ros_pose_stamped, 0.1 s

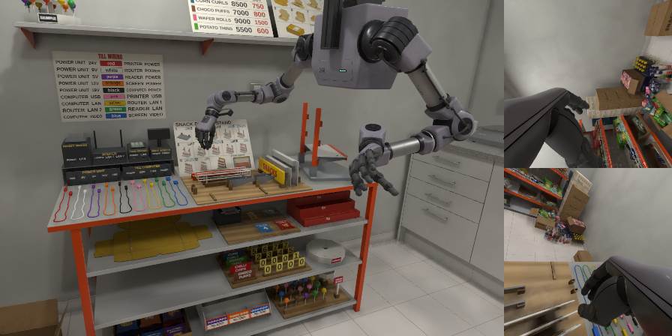R 421 -438 201, 0 -4 -100, 73 69 -2, 14, tips 14 32 124, 22 61 125, 5 61 125, -11 40 66, -27 37 60. L 235 435 275, 5 86 -51, -98 -6 -21, 96, tips 15 12 123, 26 -105 124, 5 -106 125, -16 -106 122, -40 -102 103. Base. Camera 813 1008 555, -37 -88 -29, -92 38 2
right_pose: {position: {x: 0.4211, y: -0.4384, z: 0.2008}, orientation: {x: 0.395, y: 0.919, z: -0.016, w: 0.008}}
right_gripper: {position: 0.0138}
right_thumb: {thumb_x: 0.0145, thumb_y: 0.0324, thumb_z: 0.1244}
right_index: {index_x: 0.0217, index_y: 0.0613, index_z: 0.1254}
right_middle: {middle_x: 0.0050, middle_y: 0.0612, middle_z: 0.1251}
right_ring: {ring_x: -0.0113, ring_y: 0.0403, ring_z: 0.0660}
right_little: {little_x: -0.0270, little_y: 0.0373, little_z: 0.0600}
left_pose: {position: {x: 0.2351, y: 0.4355, z: 0.2750}, orientation: {x: -0.669, y: 0.555, z: 0.290, w: 0.399}}
left_gripper: {position: 0.0960}
left_thumb: {thumb_x: 0.0151, thumb_y: 0.0120, thumb_z: 0.1231}
left_index: {index_x: 0.0259, index_y: -0.1054, index_z: 0.1244}
left_middle: {middle_x: 0.0050, middle_y: -0.1062, middle_z: 0.1253}
left_ring: {ring_x: -0.0161, ring_y: -0.1063, ring_z: 0.1217}
left_little: {little_x: -0.0397, little_y: -0.1020, little_z: 0.1032}
base: {forward: 0.0000, left: 0.0000, turn_left: 0.000}

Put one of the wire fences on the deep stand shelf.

right_pose: {position: {x: 0.4195, y: -0.4390, z: 0.1987}, orientation: {x: 0.389, y: 0.921, z: -0.016, w: 0.008}}
right_gripper: {position: 0.0140}
right_thumb: {thumb_x: 0.0146, thumb_y: 0.0322, thumb_z: 0.1244}
right_index: {index_x: 0.0213, index_y: 0.0612, index_z: 0.1255}
right_middle: {middle_x: 0.0050, middle_y: 0.0619, middle_z: 0.1251}
right_ring: {ring_x: -0.0113, ring_y: 0.0402, ring_z: 0.0663}
right_little: {little_x: -0.0270, little_y: 0.0373, little_z: 0.0601}
left_pose: {position: {x: 0.2350, y: 0.4355, z: 0.2750}, orientation: {x: -0.669, y: 0.555, z: 0.290, w: 0.399}}
base: {forward: 0.0002, left: 0.0000, turn_left: 0.000}
